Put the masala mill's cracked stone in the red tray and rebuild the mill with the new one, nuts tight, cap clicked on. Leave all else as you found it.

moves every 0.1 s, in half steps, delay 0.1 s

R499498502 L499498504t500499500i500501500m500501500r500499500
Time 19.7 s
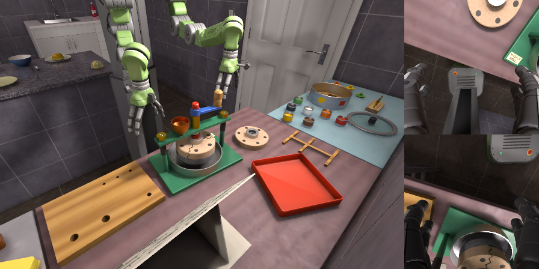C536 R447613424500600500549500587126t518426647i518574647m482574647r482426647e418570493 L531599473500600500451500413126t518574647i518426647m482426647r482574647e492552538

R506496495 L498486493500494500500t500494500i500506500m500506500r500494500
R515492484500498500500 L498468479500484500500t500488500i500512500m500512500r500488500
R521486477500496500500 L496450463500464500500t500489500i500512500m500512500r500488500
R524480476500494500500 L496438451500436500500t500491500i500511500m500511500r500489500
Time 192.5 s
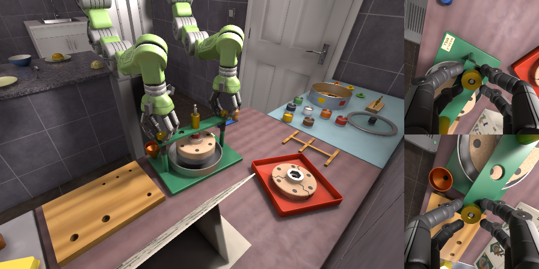C536 R469599387500600500598500482026t519479646i518521647m482521646r482479646e425555448 L523600424500600500596500471025t519520647i518479647m482479647r482521647e495555494

R500498502500388500500 L500498504500388500500
R500498504500388500500 L500498504500388500500
R498498504500388500500 L498498502500388500500
R498498502500390500500e504506496 L498498502500390500500e502502494
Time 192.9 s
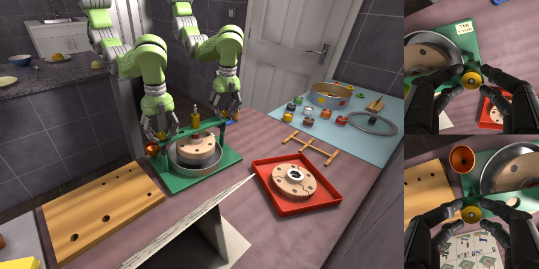C536 R469600387500600500579500561026t519479646i518521647m482521646r482479646e425559447 L523600424500600500585500552025t519520647i518479647m482479647r482521647e495558493

R500498502500390500500 L500498504500390500500
R500498502498388500500e502496500 L500498504500388500500
R498498504498388500500 L500500504500388500500
R498498504500390500500e502498500 L498498502500390500500
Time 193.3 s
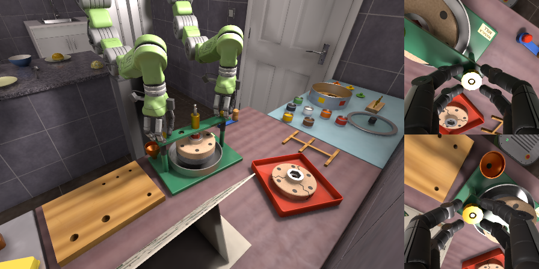C536 R469600386500600499508501600026t519479646i518521647m482521646r482479646e425559447 L523600424500600501519499598025t519520647i518479647m482479647r482521647e496559492

R500498502500388500500 L498498504500390500500
R500498502500388500500e504502496 L500496502498388500500e504502496
R500496502500390500500e502498496 L500498502500388500500e502496500
R498498504500390500500 L500500504500388500500
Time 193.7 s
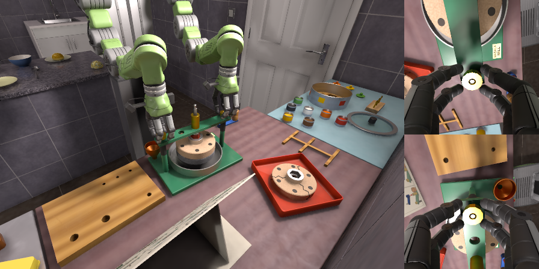C536 R469599386500600500432500573026t519479646i518521647m482521646r482479646e426559447 L523600423500600501440499580025t519520647i518479647m482479647r482521647e496560492

R498500504500388500500 L498498506500390500500
R500498504500414500500 L500496504500414500500
R500498502500458500500 L500498504500458500500
hold
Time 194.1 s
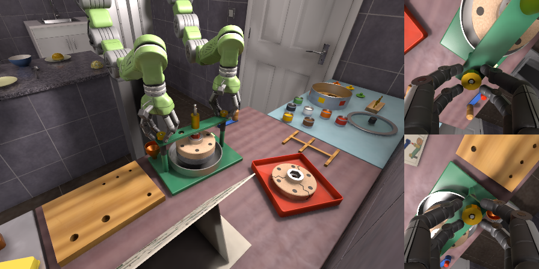C536 R469600386500600500403500523026t519479646i518521647m482521646r482479646e426561446 L523600424499600501406499533025t519520647i518479647m482479647r482521647e496561492

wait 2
L498498504500500500500
Rt500502500i500497500m500498500r500502500 Lt500496500i500503500m500503500r500497500
R500498504500506498500t500508500i500491500m500492500r500508500 L500498502498506498500t500494500i500505500m500505500r500491500
R498498504500510498500t500501500i500498499m500499500r500501500 L500498502498512498500t500494500i500505500m500505500r500494500
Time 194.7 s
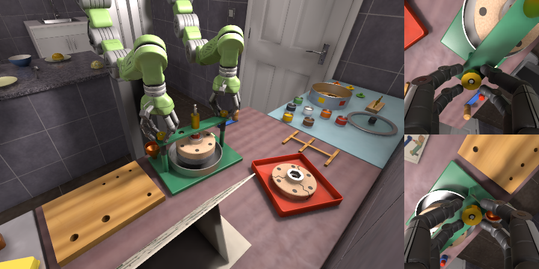C536 R469600386500600500402500522025t519480646i518521647m482521646r482480646e426561446 L523600424500600501405499532024t519520647i518480647m482480647r482521647e496561492

R498496504498514500500t500504499i500492498m500493498r500507498 L498498504500514500500t500494500i500506500m500505500r500494500
R498496504498514500500t500503500i500496500m500497500r500503500 L498498504500514500500t500495500i500506500m500505500r500498500
R500498504500514500500 L500498504500514500500t500499500i500502500m500503500
R500500502500520500500t500503501i500497501m500502501r500498501 L500498504500520500500t500497498i500504498m500506498r500493497
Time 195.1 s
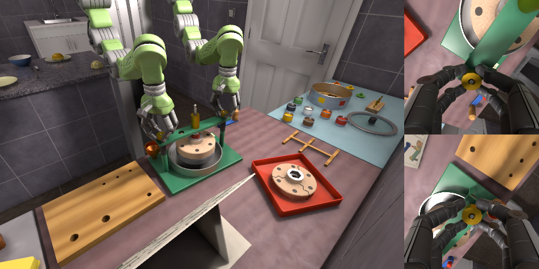C536 R469599387501600500405501530012t519485646i518513646m482515646r482485646e425561447 L523600423500600500409500541010t519512647i518486647m482485647r482515647e496561492

R500500502500554500500t499500500i500499500m500499500r500501500 L500500504500554500500t500494497i500508496m500509496r500489496e502502500
R500500504500590500500t500503498i500494497m500493497r500506497 L498500504500590500500r500490496
R500498504500608500500t500506497i500490495m500487495r500510496 L498498502500606500500i500508497m500508496r500490496
R500498502500610500500t500507497i500489495m500486495r500511496 L500496502500610500500t499495497i500509496m500509496r500490495
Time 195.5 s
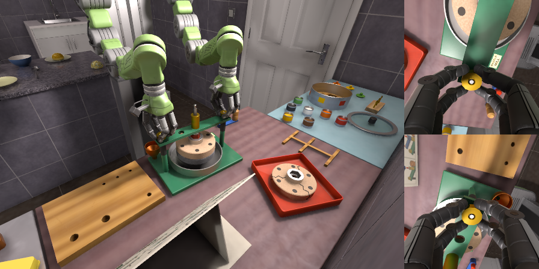C536 R469599387501600500424501565008t518487646i518511646m482515646r482487646e425559447 L523600424500600500431500573006t519510646i518488646m482487646r482512646e496562492

R500498502500610500500 L500496502500612500500t499494497i500510496m500511496r500488495
R500496502500610500500m500489496 L500496502498610500500t499493497m500511496
R500496502500610500500 L500496502498610500500
R500496502500610500500 L500496502500610500500
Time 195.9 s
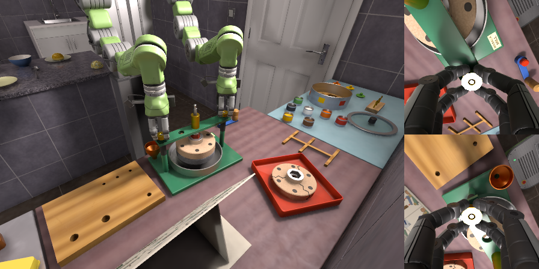C536 R469600387500600500496500600004t519490645i518510645m482513646r482489645e425555448 L523600424500600500507500600004t519510645i518490645m482488646r482512646e496560493

R500496502500612500500 L500496502500612500500
R500496500500610502500 L500496502500612500500
R500496500500610502500 L500496502500610500500
R500496500498610500500e502486498 L500496502500610500500
